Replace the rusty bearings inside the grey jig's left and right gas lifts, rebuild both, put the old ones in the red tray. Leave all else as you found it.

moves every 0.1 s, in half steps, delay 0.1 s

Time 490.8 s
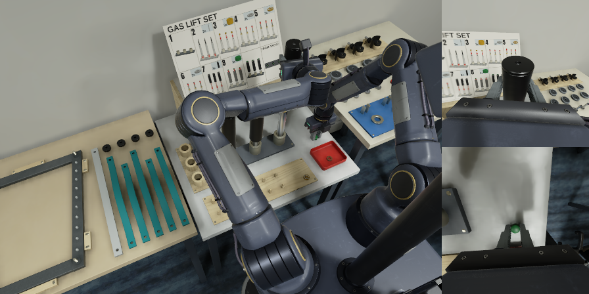C554 R586761450500600500592500540019e616637418 L546652448490530595599500511049e482620357

L451508413503494499500e459480448
L445528413501494498500e455490451
L438550420500492500500e457498458
L436562430500490500500e463506470
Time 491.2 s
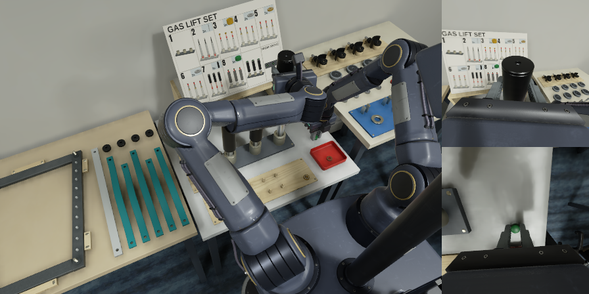C554 R586761450500600500592500540019e616637418 L536656430486530595599500514049e473617347

L434574440500490500500e463518480
L432578450500490500500e463526489
L431582457500490500500e463534496
L431582458500490500500e462542497
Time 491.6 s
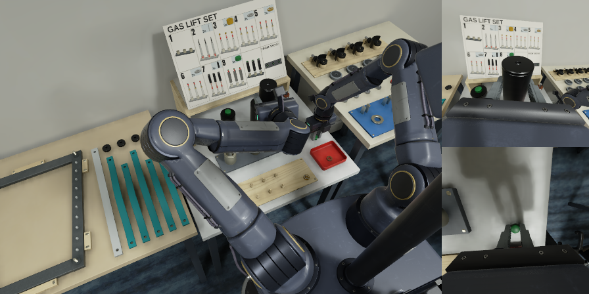C554 R586761450500600500592500540019e616637418 L522672419480529593598500521049e465622344

L431582463500490500500e460548497
L429584467500490500500e458556498
L430584469500492500500e457560493
L430582469500492500500e456560486
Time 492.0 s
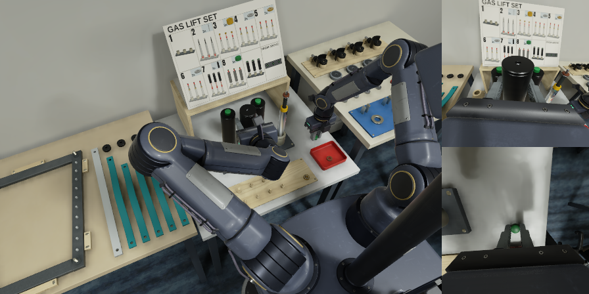C554 R586761449500600500592500540019e616637418 L507690412474529592596500528049e456633343

L432580472498492499500e462560482
L433578474498492499500e462558476
L432578476500494500500
L437576479500494500500
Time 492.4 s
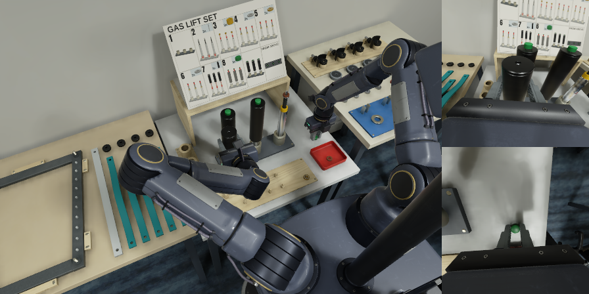C554 R586761449500600500592500540019e616637418 L492708407469530590594500533049e448646338

L457562484
L476554490
L490550494
L499548497e495552507
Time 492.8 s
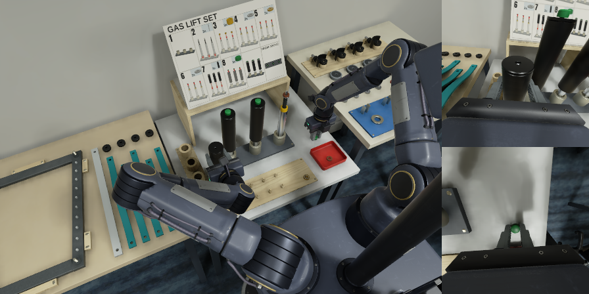C554 R586761449500600500592500540019e616637418 L484721404467530590594500535049e444656336

L501538498
L501524498
L502510496
hold
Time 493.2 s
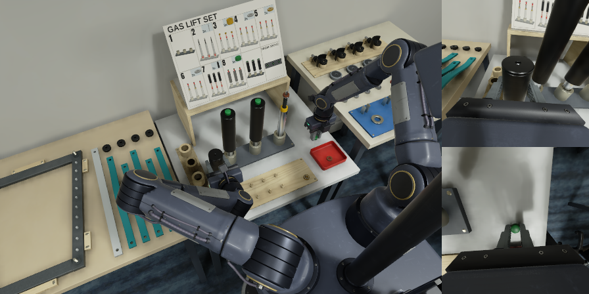C554 R586761449500600500592500540019e616637418 L483729404467530590594500535049e444662337

hold
R500502500500500500516 L501502498500500500526
hold
hold
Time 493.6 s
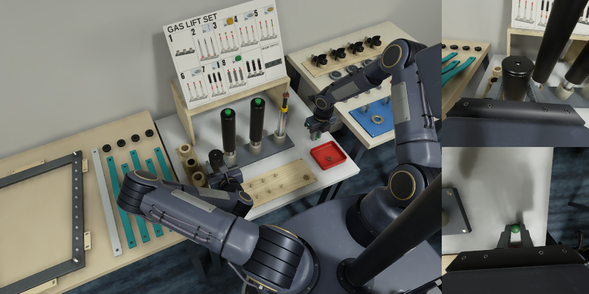C554 R586761449500600500592500540020e616637418 L483729404467529590594500535049e444663337

hold
L500498500500500500500
hold
R501492498 L503494499
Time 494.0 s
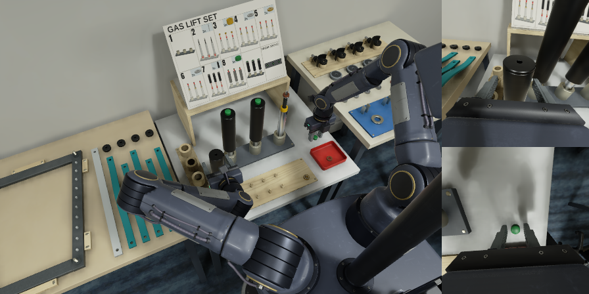C554 R586762450500600500592500540035e616638418 L483729404467529590594500535075e444662337

R501468498 L501474498
R501440498 L501448498
R496412498e522446472 L501428498
R491394496 L504422500
